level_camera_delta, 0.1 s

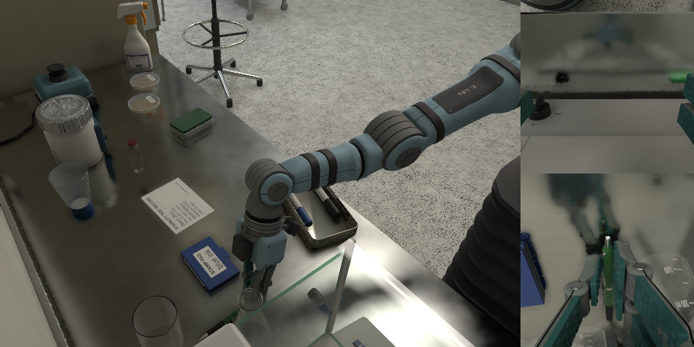R -8 669 409, -12 95 -30, 61 -17 -77, 10. L 581 519 73, 0 100 0, 61 0 -80, 120. Camera 698, 1 67 74, 100 -1 0

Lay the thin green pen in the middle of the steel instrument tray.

R506466515500492500490 L500500500500500500500
